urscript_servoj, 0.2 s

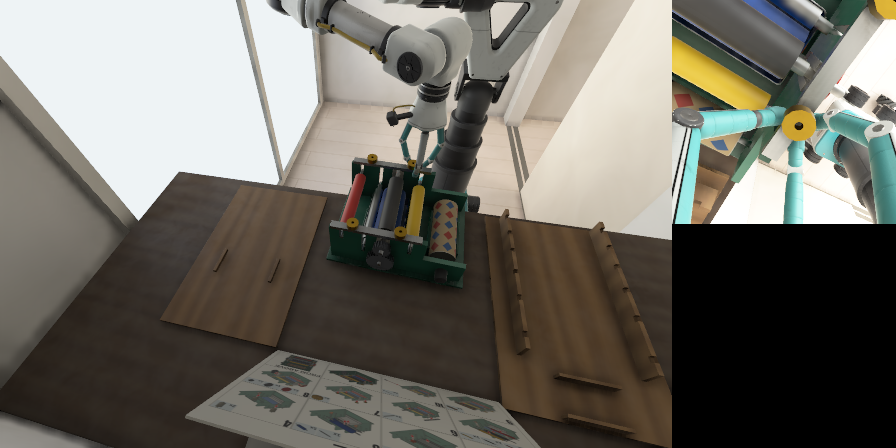R joints 107 53 -107 114 -85 81 60, 440 -175 127, 0 0 -100, -100 1 0, 11, tips 0 -2 195, 1 17 198, -6 16 199. Torso joints 316. Base. Camera 1041 -221 644, -61 -17 -77, -22 97 -4
servoj([1.8598, 0.9283, -1.8648, 1.9883, -1.4917, 1.4184, 1.0392])
rq_move(239)
set_thumb([0.000, -0.002, 0.195])
set_index([0.001, 0.017, 0.198])
set_middle([-0.006, 0.016, 0.199])
set_torso([0.316])
set_base([0.000, 0.000, 0.0000])

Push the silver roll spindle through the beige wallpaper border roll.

servoj([1.8647, 0.9233, -1.8556, 1.9404, -1.4938, 1.4233, 1.0041])
rq_move(149)
set_thumb([0.000, 0.030, 0.177])
set_index([-0.043, -0.025, 0.162])
set_middle([0.042, -0.024, 0.162])
set_base([0.000, 0.000, -0.0002])
